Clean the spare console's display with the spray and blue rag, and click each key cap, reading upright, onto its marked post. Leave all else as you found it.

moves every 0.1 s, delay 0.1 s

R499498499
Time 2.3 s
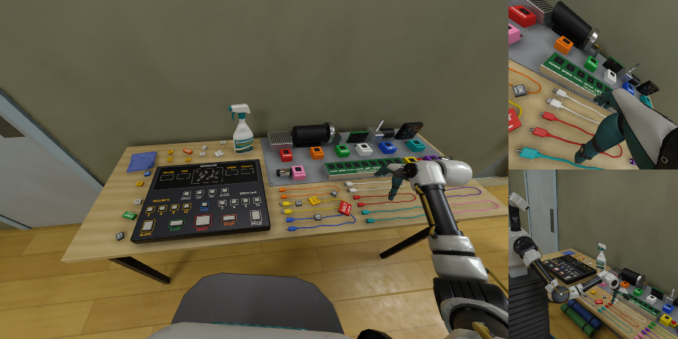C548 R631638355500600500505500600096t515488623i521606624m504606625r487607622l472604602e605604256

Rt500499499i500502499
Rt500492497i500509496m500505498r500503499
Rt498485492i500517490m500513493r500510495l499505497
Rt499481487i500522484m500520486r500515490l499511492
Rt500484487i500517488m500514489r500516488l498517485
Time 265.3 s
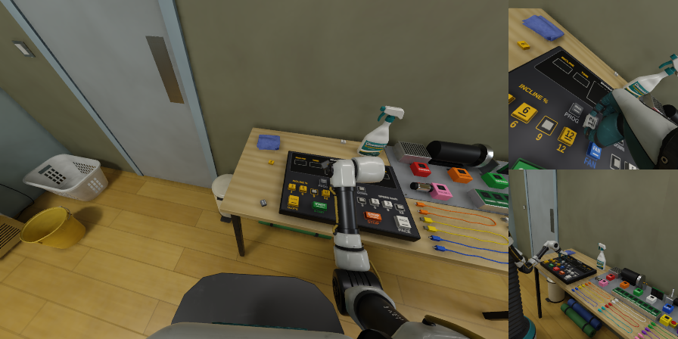C548 R587637356500600500536500593011t515529624i516565625m506545563r490542556l478542551e566625264

R548499481499537499500
R547498481499537500500
R547498481500537500500
R548498481500537500500
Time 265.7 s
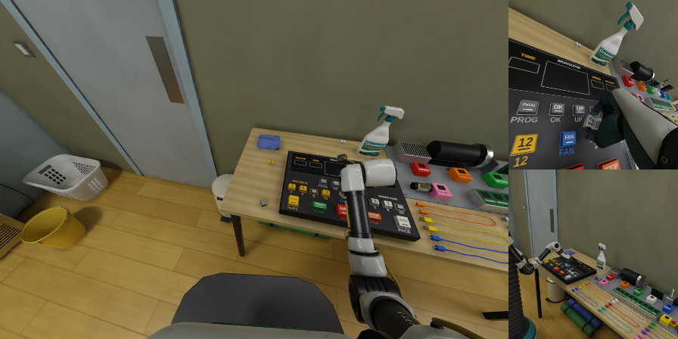C548 R604638350500600500572500569011t515529624i516565625m506545563r490542556l478542551e572624262

R548498480500537499500
R548498481500537499500
R548499480500537500500
R546498481500536500500
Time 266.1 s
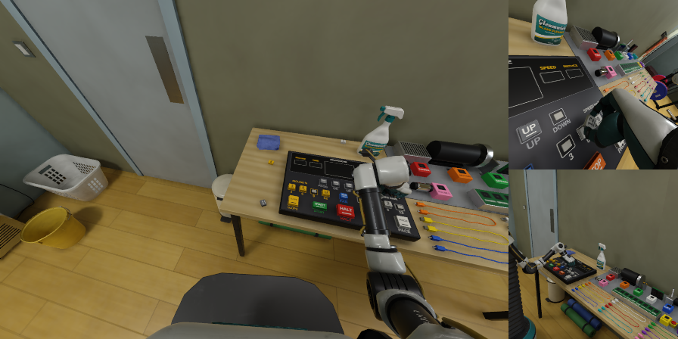C548 R624638342500600500597500525011t515529624i516565625m506545563r490542556l478542551e581619263

R538498484499530500500
R528498488499523499500t503510497r500501500
R516499493500514499500
R507499496500507500500
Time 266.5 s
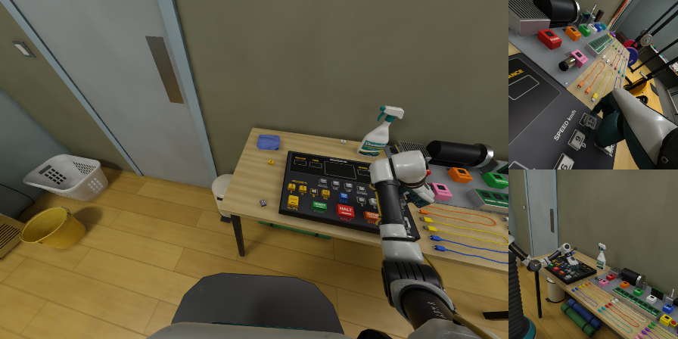C548 R640638336500600500599500483011t515529624i516565625m506545563r490543556l478542551e588613268

R502499498500502500500
Rt500510497
hold
hold
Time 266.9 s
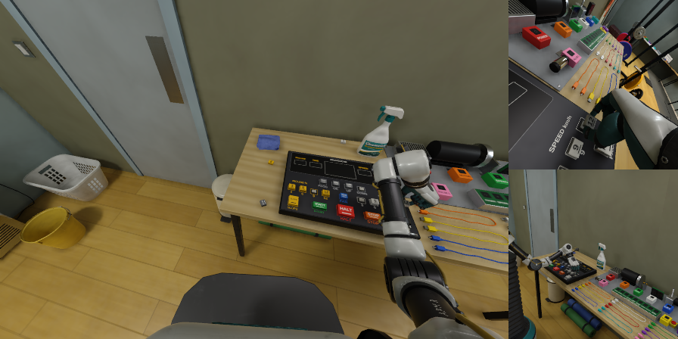C548 R642638335500600500597500477011t517529624i516565625m506545563r490543556l478542551e589612269

hold
R498506499499498500500
R498513499498496499500
R498514499498496499500
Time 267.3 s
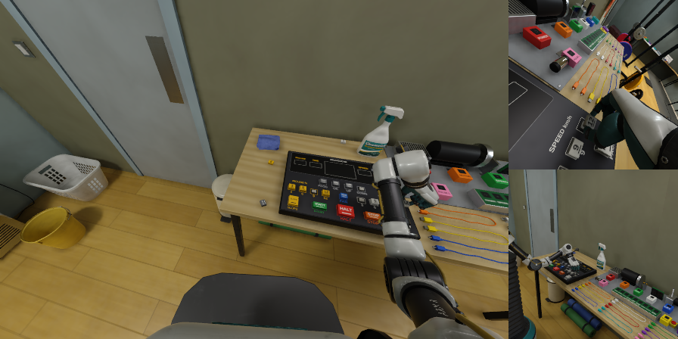C548 R642639335500600500598500478011t516529624i516565625m506545563r490543556l478542551e589613268

R499509499
R499504499
R499503499
hold
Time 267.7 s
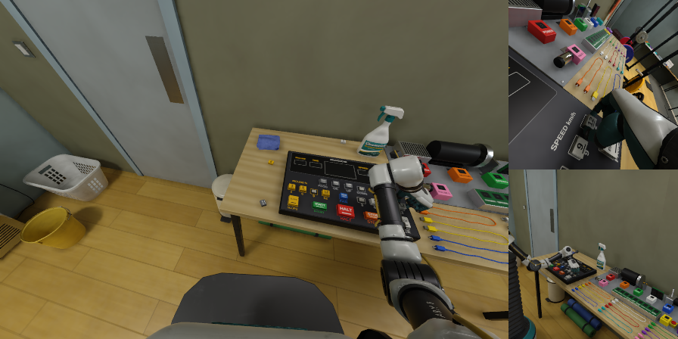C548 R642644335501600498598499481011t516529624i516565625m506545563r490543556l478542551e587614267

hold
Rt499510498
hold
hold
Rt500505499i501495499
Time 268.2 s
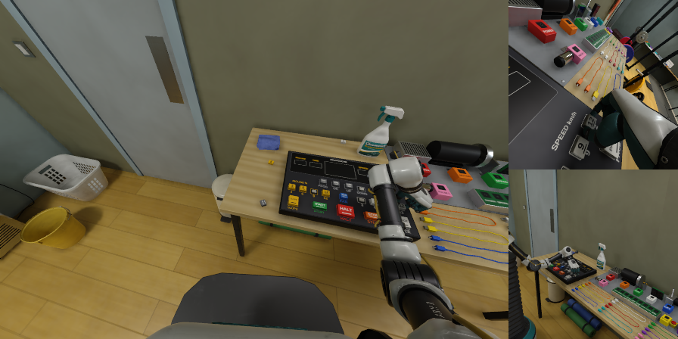C548 R642644335501600498598499481011t516529624i516565625m506545563r490543556l478542551e587614267

R499498499t501500500i500500501
Rt500498500i500502500
R499496499t500496500i500504500
R499490499t500491500i500508500m500499503r500499502l500499501
R500484499t499492500m500500506r500500504l501498505
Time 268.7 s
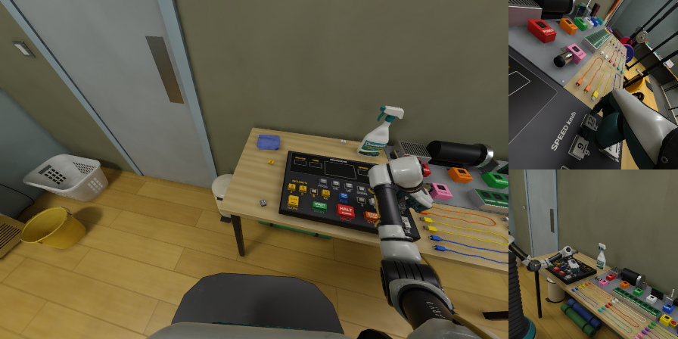C548 R642643335501600498598499481019t516524624i516570625m506544564r490543556l478541551e587614267

R503484498500500499500i499505500m500500506r500499505l500499504
R508488496500500497500m500500506r500499503l500499503
R516491494500500494500m500499505r500497504l500499504
R520495493500500493500m500499504l501499504
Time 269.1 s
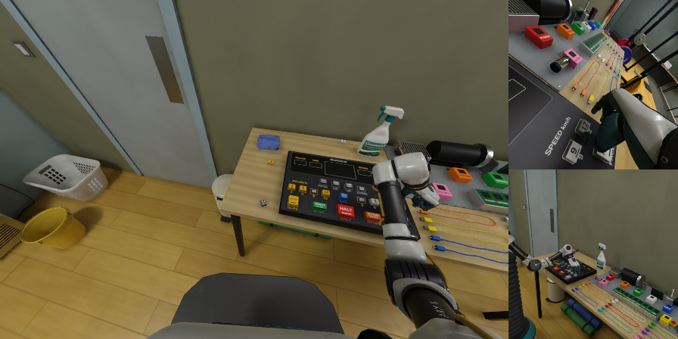C548 R646638334505600498598495481026t516519624i515575625m506544572r490541562l478539556e590613267

R514503494r500499503l501500504
R505511497500500498500r500500502
R500517499r500500502
R498519499
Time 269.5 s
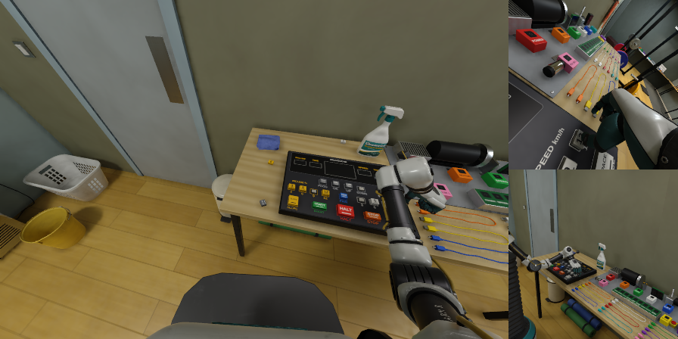C548 R650641333509600498598491482026t514518624i515575625m506543574r490540565l479539560e591613266

R498519498
Rt501499501
hold
Rt500497502
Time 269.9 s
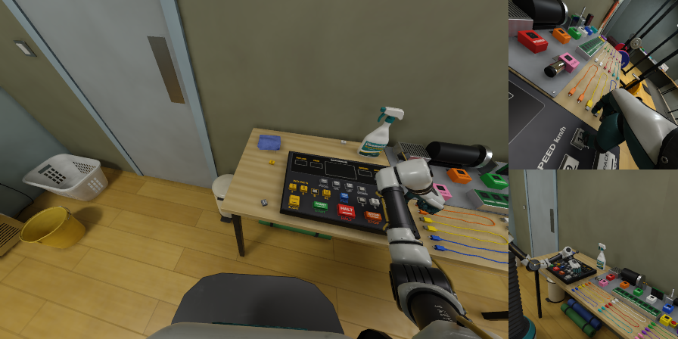C548 R651641334508600500598492482024t515520623i515575625m506543574r490540566l479539560e593613266

Rt500497502
R499516498t501501501i501496499
R499512498t502511499i502487498m500500498r500501498l500500498
R499504498t502522496i502477495m500500497r500500497l500500497
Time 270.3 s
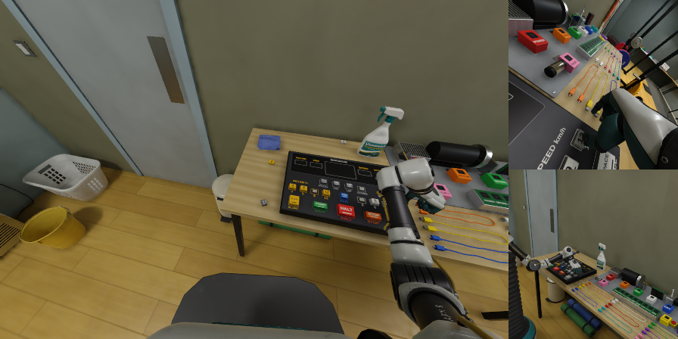C548 R651641334507600500598493482023t514520623i516573625m506543574r490540566l479539560e593612266

R500492498t503527493i503476492m500500497r500500497l501500497
R497485502500496495500t500496501i499511502m500500502r500500502l500500502
R488480509503489492500t499483504m500500502r500500502l500500502
R478484516505481488500m500500502r500500502
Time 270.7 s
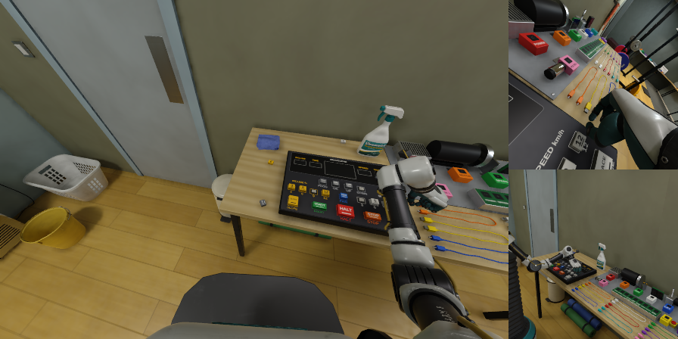C548 R649638334510599500598490485006t516532622i517562623m507543572r490540564l479539559e591612264

R473486523507473484500m500500501r500500501
R471488527508469482500i499501500
R471488527509468481500
R474489525508470483500
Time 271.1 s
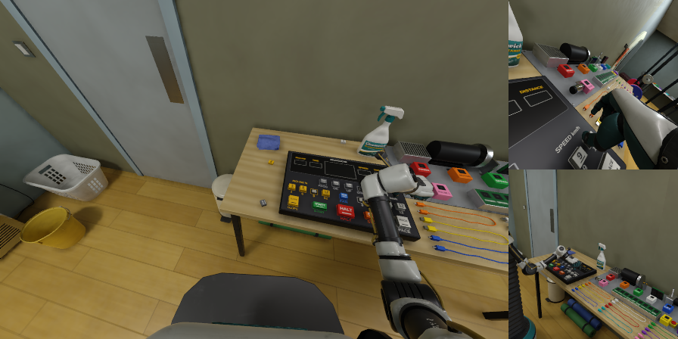C548 R640633344529594516593469519023t515520624i515573625m507543574r490540566l479539559e586619258

R479492520507475486500
R486494514505483491500
hold
R497497502501498499500
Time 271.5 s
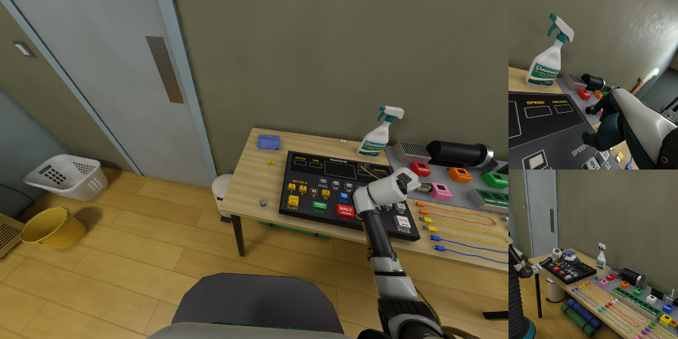C548 R633630352537587533577452541023t515520624i515573625m507543574r490540566l479539559e583623250

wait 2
R499499499
hold
B502499503
B509494510
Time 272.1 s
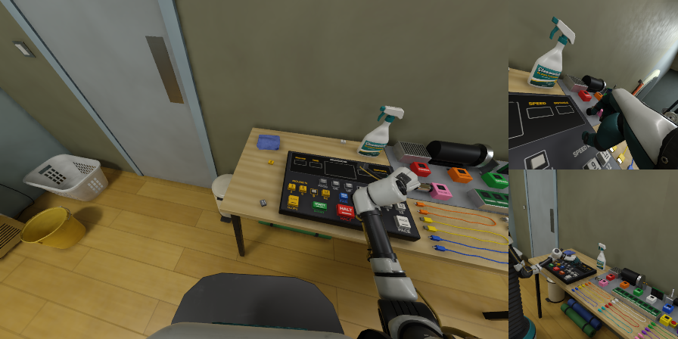C548 R633630352537587534577451541023t515520624i515573625m507543574r490540566l479539559e583623250

B518488520
B528482531
B536478540
B542474546
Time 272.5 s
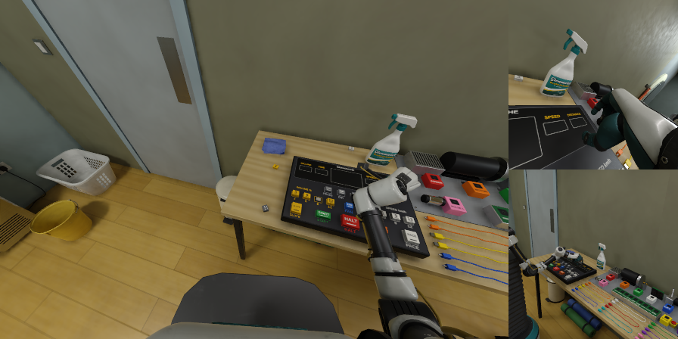C548 R634630353537587534577451541023t515520624i515573625m507543574r490540566l479539559e583623249

B545472549
B547472551
B545473550
B542475546
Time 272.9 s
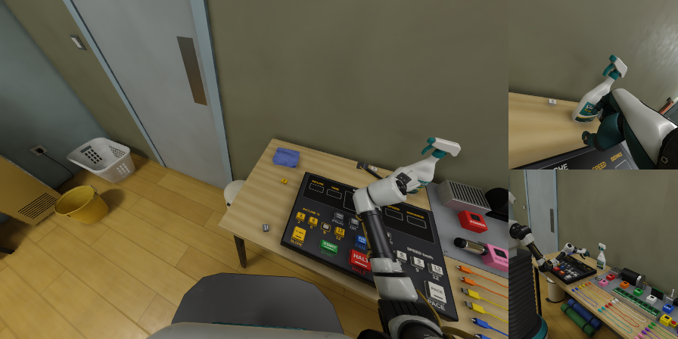C548 R633630352537587533577451542023t515520624i515573625m507543574r490540566l479539559e581623246

B537478541
B530482533
B520487523
B511493512
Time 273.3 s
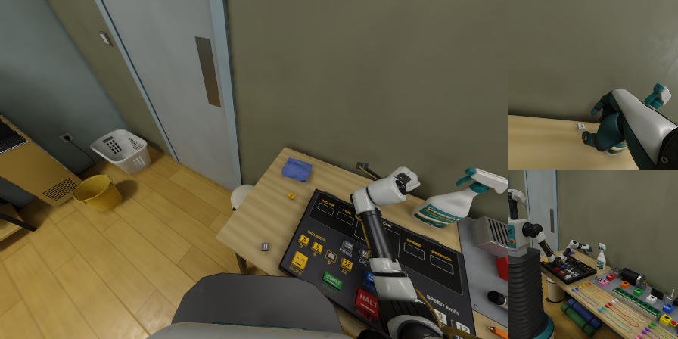C548 R632631351537587533577452542023t515520624i515573625m507543574r490540566l479539559e581623246

hold
hold
hold
hold
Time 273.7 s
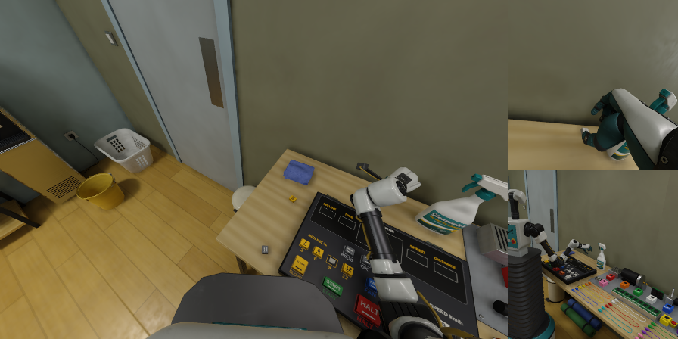C548 R633630352537587534577451541023t515520624i515573625m507543574r490540566l479539559e583623249

hold
hold
hold
hold
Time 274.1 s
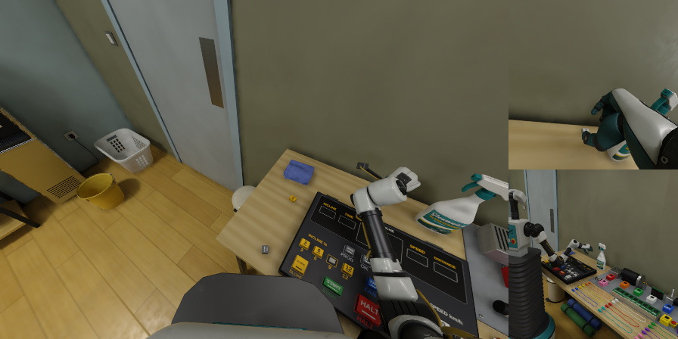C548 R633630352537587533577451542023t515520624i515573625m507543574r490540566l479539559e583623249

hold
R509501499492496502500
R521505499483492504500
R534508499473488506500
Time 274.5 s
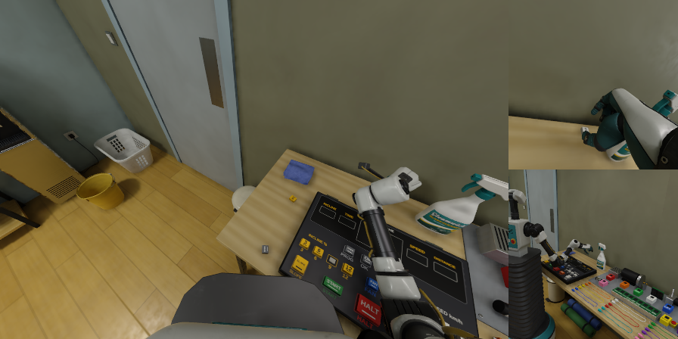C548 R635631352535589529576455547023t515520624i515573625m507543574r490540566l479539559e584622250

R539512498468485508500
R539517498468484508500
R534524498471486507500
R521529498481491504500
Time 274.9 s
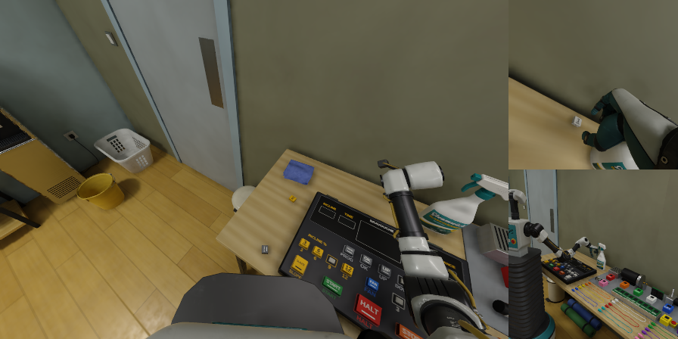C548 R650638350522597495567488573023t515520624i515573625m507543574r490540566l479539559e595612259

R507529499491495502500
R500521498
R499511498
hold
